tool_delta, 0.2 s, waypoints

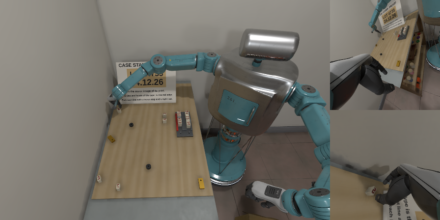R -342 843 867, 14 96 23, -86 0 51, 22, tips 15 21 124, 15 72 125, 6 43 74. L 308 664 203, 3 100 0, 80 -2 -60, 21, tips 15 -22 125, 15 -72 126, 7 -43 74. Base. Camera 925, -1 72 70, 100 1 0

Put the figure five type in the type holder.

R505503512500501500499t500499500i500500500m500500500 L500500500500500500499t500500500i500500500m500500500 B500500500
